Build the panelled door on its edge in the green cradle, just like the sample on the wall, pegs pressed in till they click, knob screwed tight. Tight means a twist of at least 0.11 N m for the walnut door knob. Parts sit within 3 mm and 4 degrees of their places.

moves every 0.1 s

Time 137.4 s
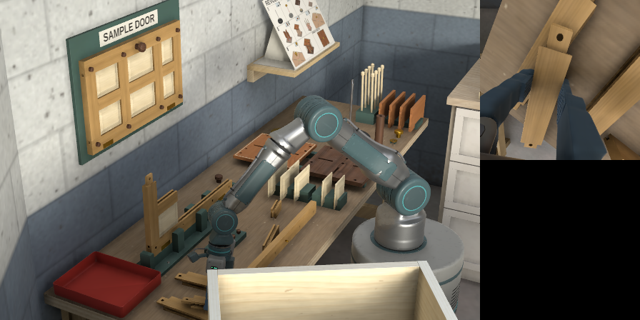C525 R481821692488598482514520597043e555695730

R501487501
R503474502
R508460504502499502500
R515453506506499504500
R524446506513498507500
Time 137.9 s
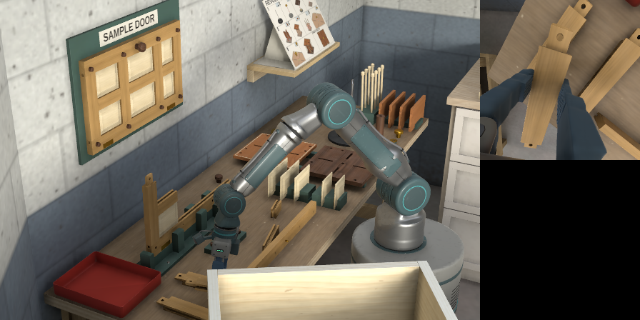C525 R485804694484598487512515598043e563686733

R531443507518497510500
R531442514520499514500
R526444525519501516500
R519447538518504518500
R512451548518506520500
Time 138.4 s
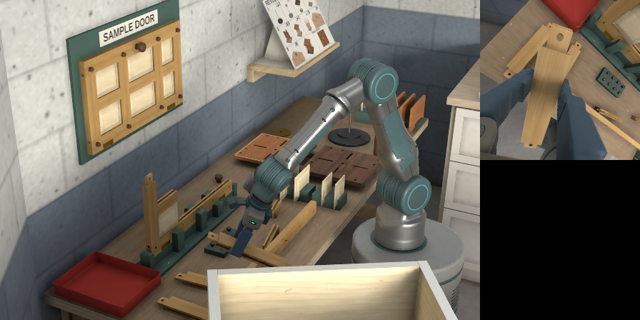C525 R498776706458589520514485598043e591670737

R504458557517508522500
R496464562516509523500
R489470565515509523500
R484474567514509523500
R479479567512508524500
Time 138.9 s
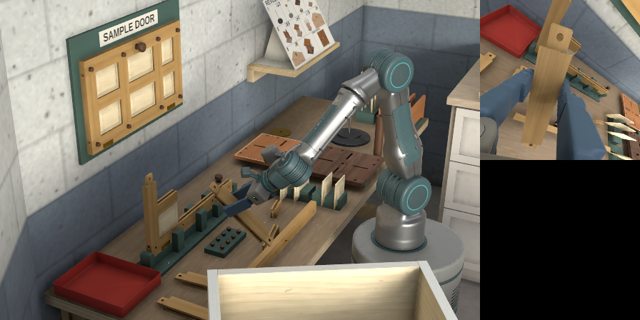C525 R493760739434557548538471588043e602666745

R475483566510507524500
R471486564508505523500
R468488561506503523500
R464491558503500523500
R460492555501498523500
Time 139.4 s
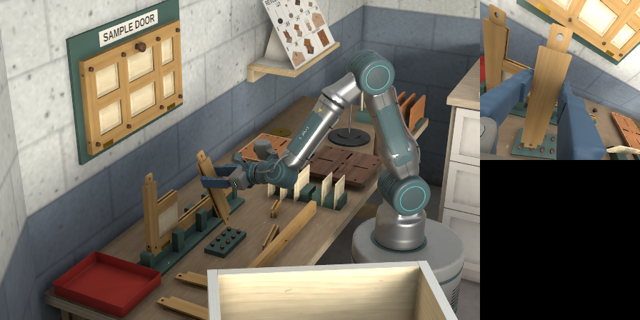C525 R476754771420522556553482583043e591668749

R456494553498496522500
R455496547497494521500
R462501533497494516500
R472507517498495511500
R483509505
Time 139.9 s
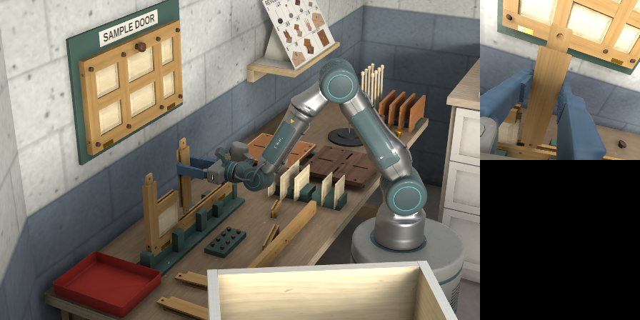C525 R456755789412500548548500588043e571677757

R491508499
R498503498
R501501500
hold
R501499501
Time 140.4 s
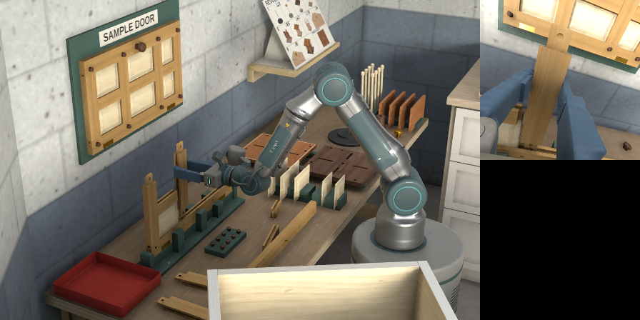C525 R454757788412500548548500588043e567680757

hold
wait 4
R501501500499501500500
R500504499499502500500
R499504497500502500500
R499503495
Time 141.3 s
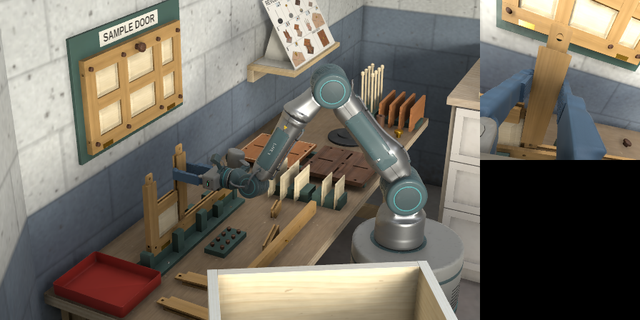C525 R454759787413500550550500587043e565681756

R498501494
R498499494
R499498497
hold
hold
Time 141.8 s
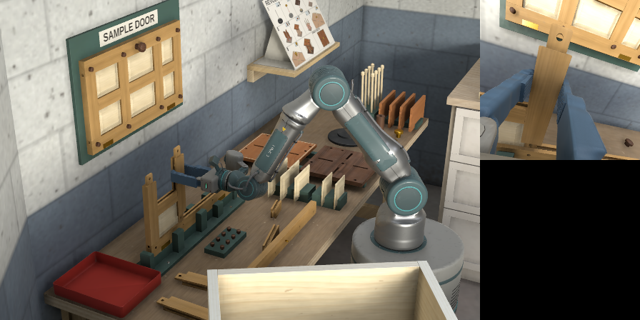C525 R453759785413500550550500587043e564682755

R502502501
R502505500
R501509500
R501510501
R501511501
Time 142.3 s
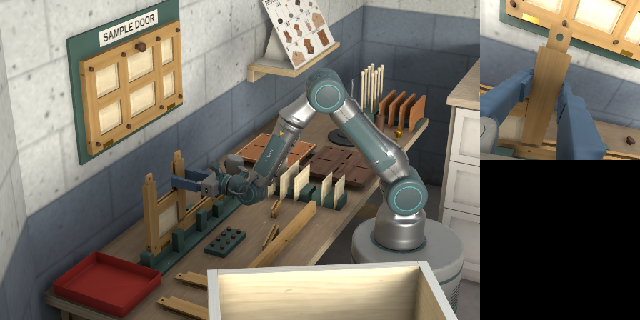C525 R453764785413500550550500587043e561684755

R502508500
R502504500
hold
hold
R501499500500500500511
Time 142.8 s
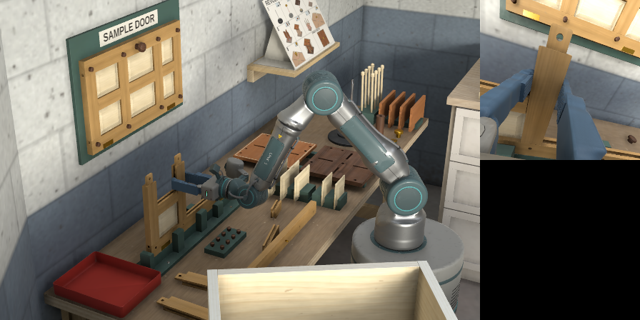C525 R453766785413500550550500587043e559685755

hold
hold
hold
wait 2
R508498499
R517499497500501500470
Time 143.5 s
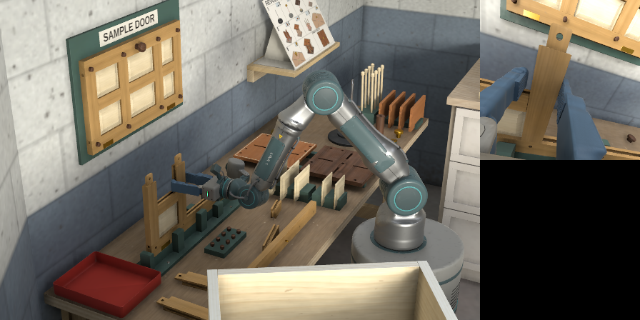C525 R455766785413500550550500587054e560685755

R529500498500504498500
R538503505500510494500
R545506524500519488500
R548510544500528483500
R549512553497532481500
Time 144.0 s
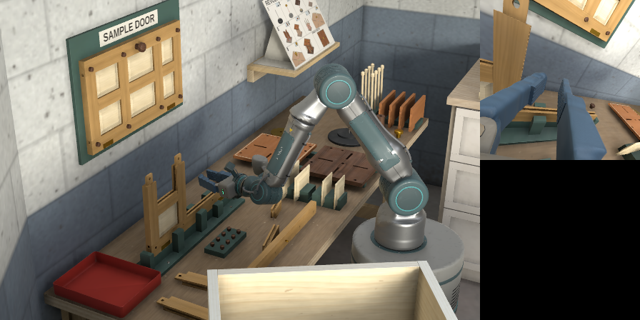C525 R476770796434515574573488568024e567680753

R551513553493533481500
R552513552488533483500
R552514550484533484500
R550514547480531487500
R549514545477530490500
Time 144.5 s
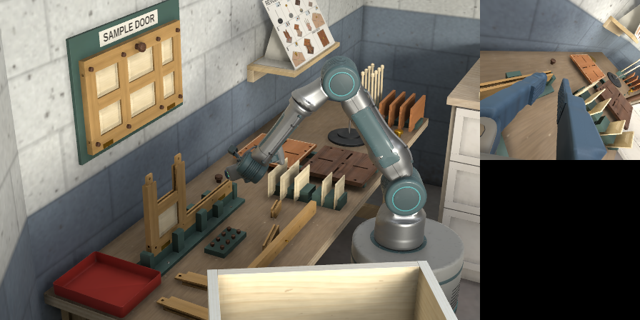C525 R502777822490549587594476525024e572676760

R548513543475529494500
R546513541473528497500
R545512540472527502500
R543511540471526506500
R542511539472525509500
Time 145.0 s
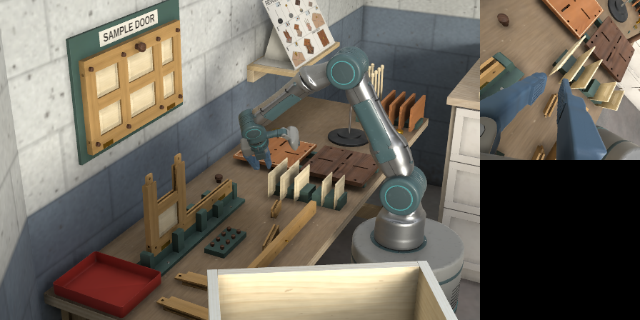C525 R525785843522585548597481488024e579674777

R540511538473524512500
R540511538475523516500
R538511538477522519500
R532512532482519518500
R523513524487515514500
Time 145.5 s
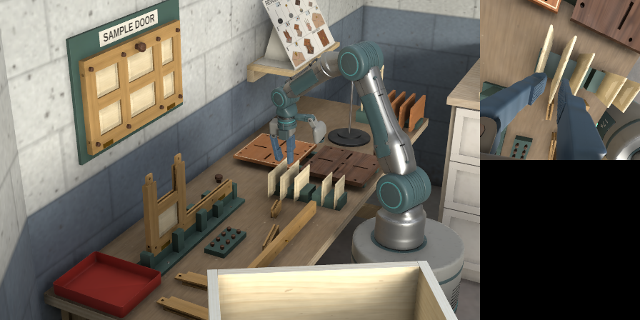C525 R544791863504600504590498456024e591676796

R512512512493508507500
R504510503498503502500
R500505498
hold
R501499499500500500500
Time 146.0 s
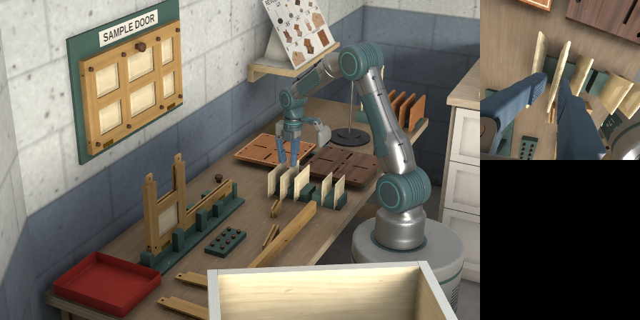C525 R546795865500600500588500452024e592677801

hold
hold
R500499498
hold
R500499498
R499499497
